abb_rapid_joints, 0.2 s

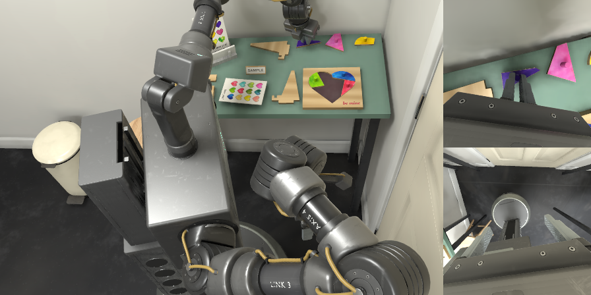R joints 131 27 -69 143 -77 52 -140, 276 -155 258, 0 0 -100, 0 -100 0, 110. L joints 116 72 -122 98 -75 -12 162, 486 608 25, 23 25 -94, 75 -66 0, 11. Torso joints 596. Base. Camera 173 -572 1152, -4 57 -82, 98 -14 -15
T_ROB_R: MoveAbsJ [130.9,27.1,-68.5,143.0,-77.4,52.4,-140.4], vmax, fine, tool0;
T_ROB_R: g_MoveTo 110.0;
T_ROB_L: MoveAbsJ [115.8,72.2,-122.2,97.8,-75.4,-12.3,162.1], vmax, fine, tool0;
T_ROB_L: g_MoveTo 10.7;
Set_torso [596.1];
Set_base [0.0,0.0,0.0];

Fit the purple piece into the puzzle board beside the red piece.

T_ROB_R: MoveAbsJ [130.9,27.1,-68.5,143.1,-77.3,52.5,-140.4], vmax, fine, tool0;
T_ROB_L: MoveAbsJ [117.4,72.3,-121.2,98.9,-77.2,-11.9,161.2], vmax, fine, tool0;
T_ROB_L: g_MoveTo 0.0;
